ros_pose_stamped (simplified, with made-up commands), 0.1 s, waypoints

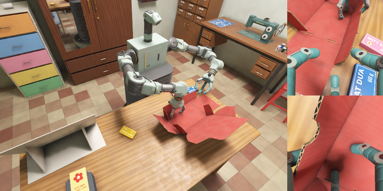R 482 -63 19, -4 0 -100, 100 -2 -4, 67, tips 0 -42 146, 35 21 147, -36 21 147. L 454 208 71, 23 -79 -57, -66 -56 50, 67, tips 0 41 146, 35 -20 147, -36 -21 147. Base. Camera 941 -612 876, -59 37 -71, 53 85 1
right_pose: {position: {x: 0.4816, y: -0.0626, z: 0.0186}, orientation: {x: -0.715, y: -0.699, z: 0.014, w: 0.012}}
right_gripper: {position: 0.0668}
right_thumb: {thumb_x: 0.0000, thumb_y: -0.0416, thumb_z: 0.1463}
right_index: {index_x: 0.0354, index_y: 0.0206, index_z: 0.1465}
right_middle: {middle_x: -0.0361, middle_y: 0.0208, middle_z: 0.1467}
left_pose: {position: {x: 0.4544, y: 0.2081, z: 0.0712}, orientation: {x: 0.843, y: -0.277, z: 0.260, w: 0.381}}
left_gripper: {position: 0.0667}
left_thumb: {thumb_x: 0.0000, thumb_y: 0.0415, thumb_z: 0.1465}
left_index: {index_x: 0.0353, index_y: -0.0204, index_z: 0.1469}
left_middle: {middle_x: -0.0360, middle_y: -0.0210, middle_z: 0.1469}
base: {forward: 0.0000, left: 0.0000, turn_left: 0.000}

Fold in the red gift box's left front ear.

right_pose: {position: {x: 0.4815, y: -0.0631, z: 0.0098}, orientation: {x: -0.714, y: -0.700, z: 0.020, w: 0.018}}
right_gripper: {position: 0.0701}
right_thumb: {thumb_x: 0.0000, thumb_y: -0.0417, thumb_z: 0.1463}
right_index: {index_x: 0.0388, index_y: 0.0261, index_z: 0.1474}
right_middle: {middle_x: -0.0336, middle_y: 0.0242, middle_z: 0.1476}
left_pose: {position: {x: 0.4310, y: 0.2062, z: 0.0709}, orientation: {x: 0.837, y: -0.290, z: 0.264, w: 0.381}}
left_gripper: {position: 0.0666}
left_thumb: {thumb_x: 0.0000, thumb_y: 0.0422, thumb_z: 0.1463}
left_index: {index_x: 0.0354, index_y: -0.0202, index_z: 0.1467}
left_middle: {middle_x: -0.0358, middle_y: -0.0208, middle_z: 0.1468}
base: {forward: 0.0000, left: 0.0001, turn_left: 0.001}
